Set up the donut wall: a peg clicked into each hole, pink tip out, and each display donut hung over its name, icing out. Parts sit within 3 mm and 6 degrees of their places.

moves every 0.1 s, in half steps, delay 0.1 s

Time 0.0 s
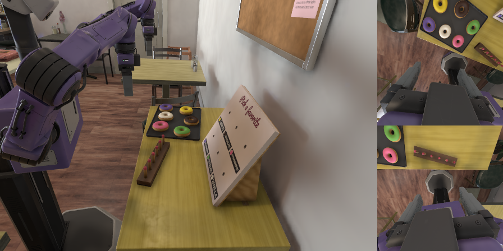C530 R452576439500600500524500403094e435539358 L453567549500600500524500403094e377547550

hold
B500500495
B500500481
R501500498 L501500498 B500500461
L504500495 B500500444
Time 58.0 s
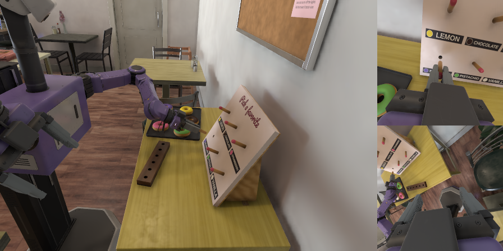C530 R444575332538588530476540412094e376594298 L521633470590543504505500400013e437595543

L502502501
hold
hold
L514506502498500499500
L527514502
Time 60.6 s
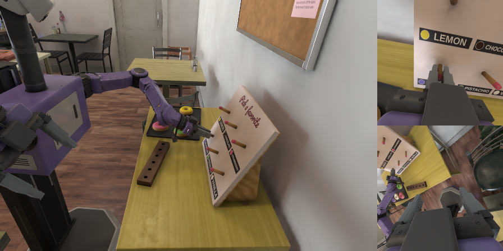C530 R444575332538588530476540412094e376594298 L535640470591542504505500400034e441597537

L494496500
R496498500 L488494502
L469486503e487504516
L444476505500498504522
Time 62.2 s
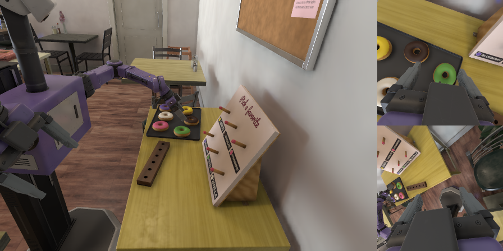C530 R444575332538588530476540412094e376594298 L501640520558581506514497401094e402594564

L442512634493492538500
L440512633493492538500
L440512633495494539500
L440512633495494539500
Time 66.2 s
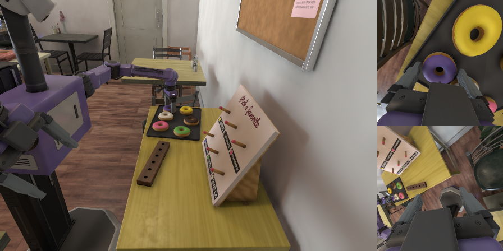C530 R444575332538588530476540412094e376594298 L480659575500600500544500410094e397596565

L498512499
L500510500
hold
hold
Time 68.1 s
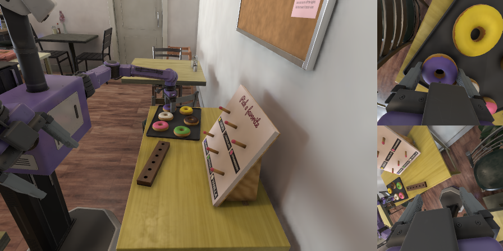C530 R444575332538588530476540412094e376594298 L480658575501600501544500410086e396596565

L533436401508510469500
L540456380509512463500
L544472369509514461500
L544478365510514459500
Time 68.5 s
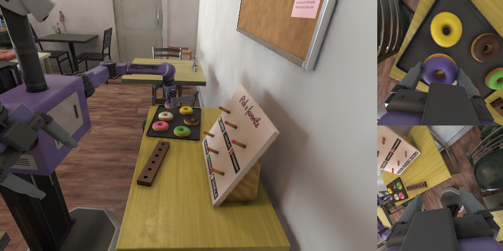C530 R444575332538588530476540412094e376594298 L485646562517598504539497408086e392596566

L545478363510514459500
L546478361510514459500
L546476361508514460500
L546476361508514460500
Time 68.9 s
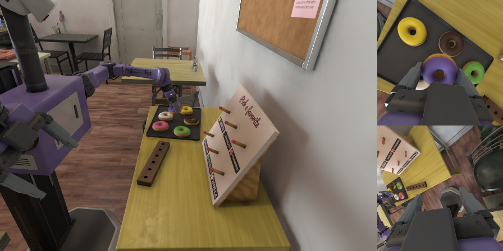C530 R444575332538588530476540412094e376594298 L492642539540591508531495405086e393596566

L544476360509514461500
L544476360510514459500
L544474360510516459500
R500500500 L544474360509514461500e591486468
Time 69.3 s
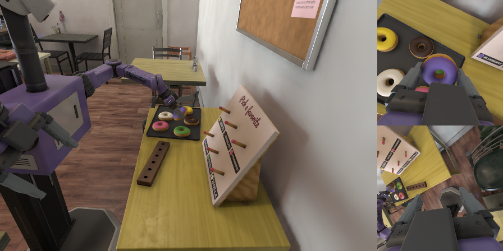C530 R444575332538588530476540412094e376594298 L500638516561579510522495403086e402593564

L542474359509514461500
L542476359509514461500
L541474361509514461500
L541474366509514463500
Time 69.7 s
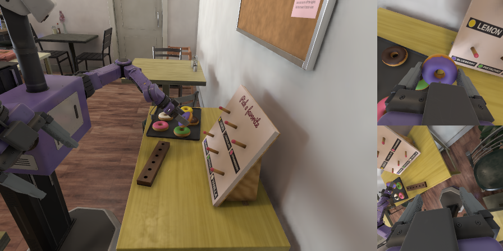C530 R444575332538588530476540412094e376594298 L507634492578563508513496401086e418590557

L545482389507512466500
L548494414506508474500
L544504451505506483500
L537510478
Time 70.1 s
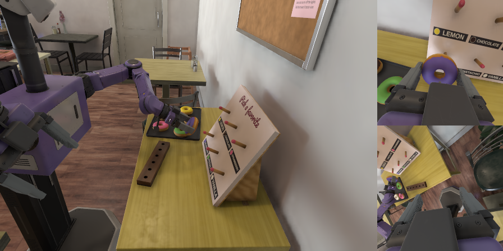C530 R444575331538588530476540412094e376594298 L514630472589546505506499400086e434589546

L523508496
hold
hold
hold
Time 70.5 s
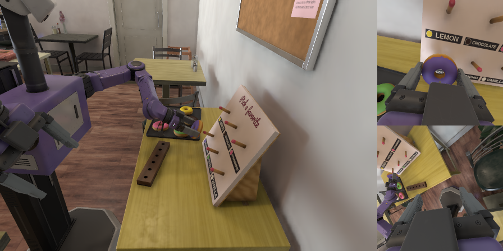C530 R444575332538588530476540412094e376594298 L519632469590542504505500400086e437589542

L518506503
L535514503e511514489
L552524504
L561528505
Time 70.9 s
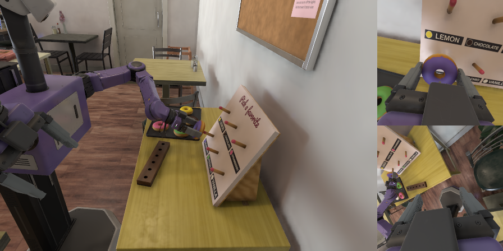C530 R444575332538588530476540412094e376594298 L523633470590542504505500400086e438590542

L561530503
L557530504
L545528501
L532524502500500500509
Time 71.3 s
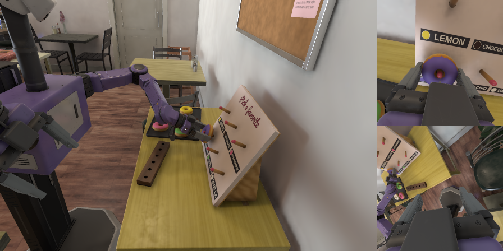C530 R444575332538588530476540412094e376594298 L533638470590542504505500400086e441592538

L517516500
hold
hold
hold
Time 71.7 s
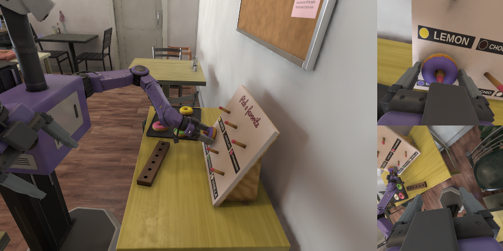C530 R444575332538588530476540412094e376594298 L536641471590542504505500400094e443593536

L500500500
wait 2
L470486499
L442472500499500502500
L413464517497498512500
L407466542497496523500
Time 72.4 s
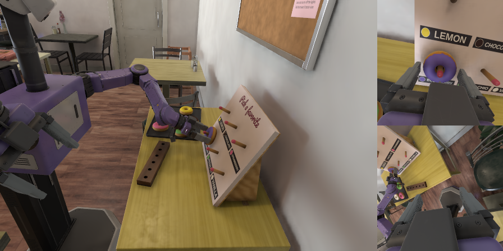C530 R444575332538588530476540412094e376594298 L530638470590543504505500400094e441592537

L426482582495496533500
L452500614495496539500e415490578
L475512637494494541500e413502571
L483518644494494541500
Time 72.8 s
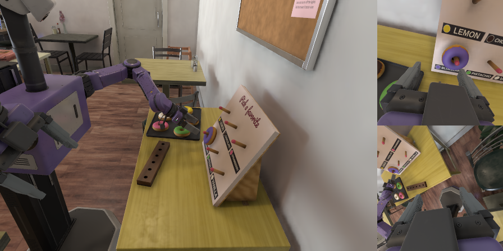C530 R444575332538588530476540412094e376594298 L519636484581559505507499400094e430589549

L485516645494494541500
L483516644494494541500
L483516642494494541500
L482516641496494542500
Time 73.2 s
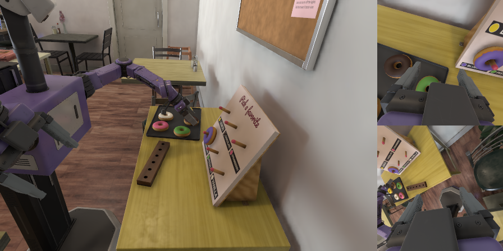C530 R444575332538588530476540412094e376594298 L516639509565576505511498401094e417590558

L483516644495494543500
L481516643495494543500
L482514641494494543500
L480514641495494543500e510500496
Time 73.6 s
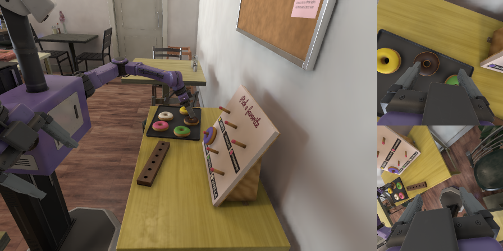C530 R444575332538588530476540412094e376594298 L513641533544590504514498401094e411590561

L480512641495494543500e526502489
L480514641495496543500e542494480
L480516639495494543500e555492471
L481520633496494542500e572496460
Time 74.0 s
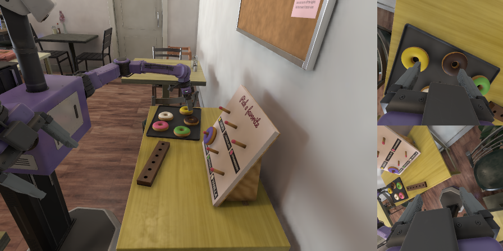C530 R444575332538588530476540412094e376594298 L510644557519598502518498402094e414590559

L485536600498496532500
L491552565498498521500
L496556531500498511500
L497544514
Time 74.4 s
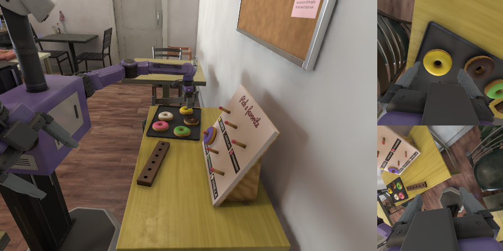C530 R444575332538588530476540412094e376594298 L507650573502600499520499402094e424590553

L498526504
L500510500502500501500
hold
hold
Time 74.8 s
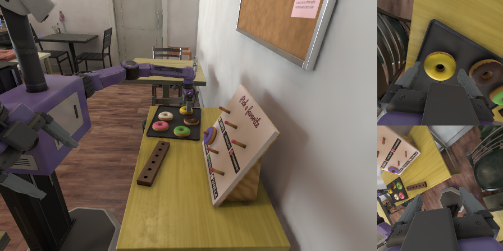C530 R444575332538588530476540412094e376594298 L507655574500600500520500402094e426592552

hold
L500502500
L498504499
L498508499500502500500
L498512499500504500500
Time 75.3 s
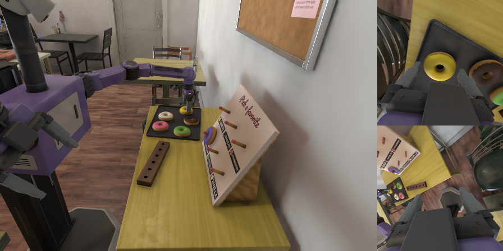C530 R444575332538588530476540412094e376594298 L507655574500600500520500402094e427592552

L498514499
L498514499500504500500
L498512499500504500500
L498512499
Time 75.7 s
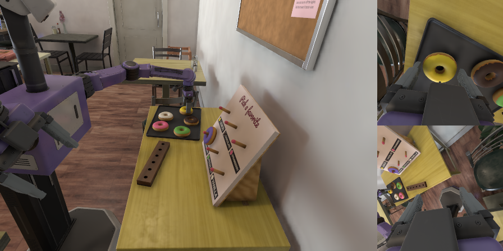C530 R444575332538588530476540412094e376594298 L507657574500600500518500402094e426592552

L498512499
L498514499
L500514500
L500514500
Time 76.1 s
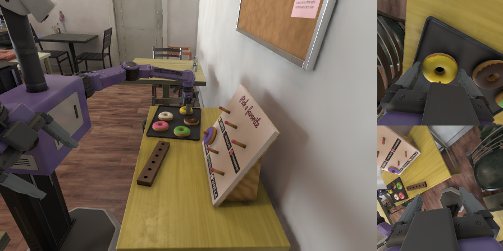C530 R444575332538588530476540412094e376594298 L507660574500600500517500401094e426593552

L500512500
L500508500
hold
hold
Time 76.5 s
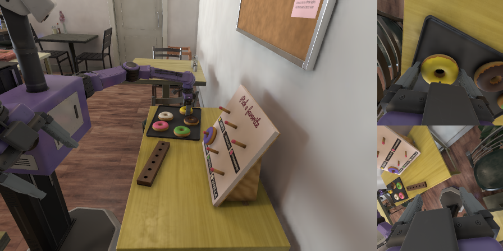C530 R444575332538588530476540412094e376594298 L507661574500600500517500401094e427594552

L500500500500500500497
hold
L500500500500500500497
hold
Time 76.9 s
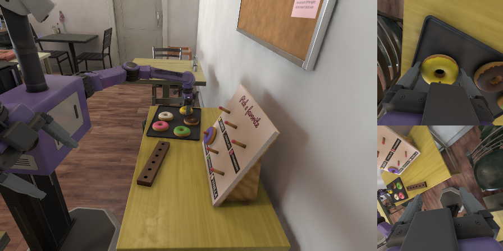C530 R444575332538588530476540412094e376594298 L507662574500600500517500401088e427594552

L500500500500500500497
hold
L500500500500500500497
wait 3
L500470500501500498500
L502440496500500496500
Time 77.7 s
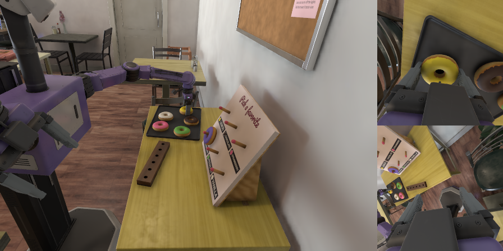C530 R444575332538588530476540412094e376594298 L507662574500600500517500401087e427594552

L505410476500502489500
L511400451501502481500e459476527
L518410419502504473500
L524426398505504467500
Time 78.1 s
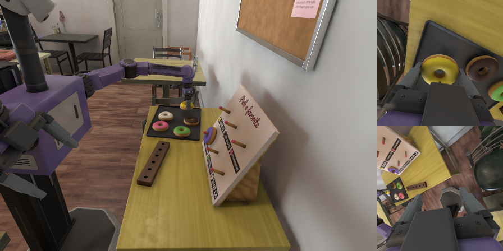C530 R444575332538588530476540412094e376594298 L508650571505600501516500401087e422590555

L526438383503504465500
L528442378502504462500
L527442375502504462500
L526442377503504460500
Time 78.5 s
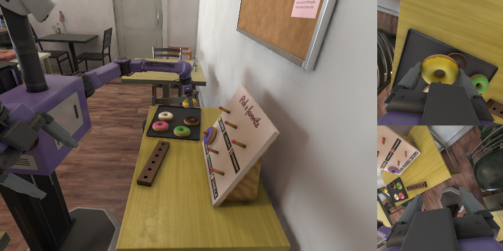C530 R444575332538588530476540412094e376594298 L512638553525597503514499401087e415588559

L526440377502504462500
L526442377502504462500e505498498
L526440377502504462500e514494493
L526442377504504463500
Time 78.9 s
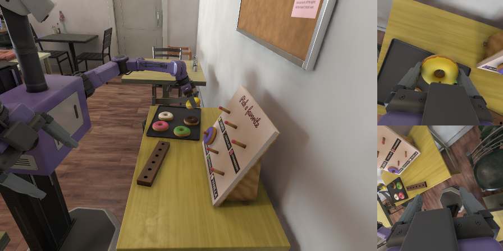C530 R444575332538588530476540412094e376594298 L517628532546589504512499401087e413586559

L526438377502504462500
L524438376504504463500
L524438376504504463500
L524438376504504463500
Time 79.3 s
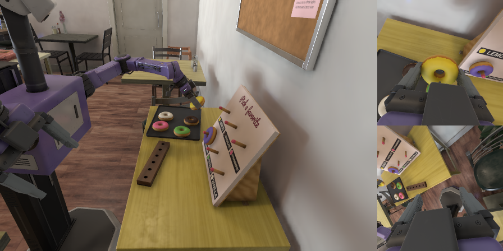C530 R444575332538588530476540412094e376594298 L521618511564576505510498401087e418584557

L524438376502506462500e551478460
L522438377502506462500e554476453
L521440379503504465500e556476447
L522442386503504465500e556476441
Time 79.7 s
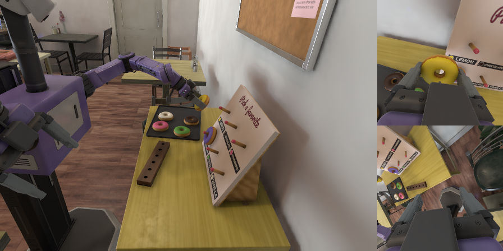C530 R444575332538588530476540412094e376594298 L525608490579560505507499400087e426579550

L530456404503504471500e551482443
L537474429501504477500e544494451
L538492459502502486500
L530504484
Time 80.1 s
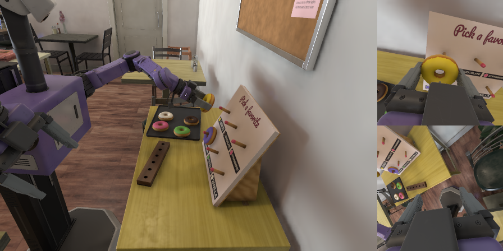C530 R444575331538588530476540412094e376594298 L531599471590544504505500400087e437576539

L518506499
hold
L502500501
hold
